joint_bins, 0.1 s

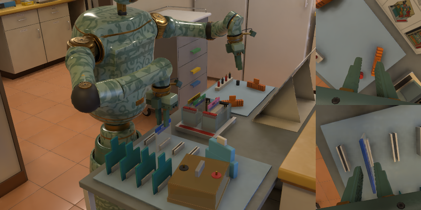R joints 87 47 -83 127 -136 114 -48, 398 -173 114, -1 0 -100, 100 -1 -1, 20. L joints 73 59 -49 114 129 -142 -43, 484 335 190, 14 10 -98, 58 -81 0, 24. Torso joints 262. Base. Camera 1043 -1094 725, -53 73 -43, 82 57 -5

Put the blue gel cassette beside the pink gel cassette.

127 128 128 128 128 127 128 47 128 128 128 128 128 128 128 55 128 128 128 128
